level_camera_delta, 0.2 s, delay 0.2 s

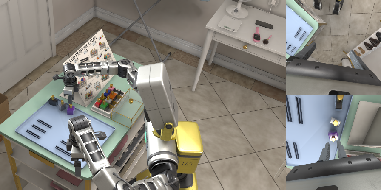R -242 1335 1320, 1 100 0, 8 0 100, 23. L -116 1100 761, 0 100 0, 4 0 -100, 110. Base. Camera 2207, 8 69 72, 99 -12 0

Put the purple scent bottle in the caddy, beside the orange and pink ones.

R498510500500500501500 L500500500 B500500500
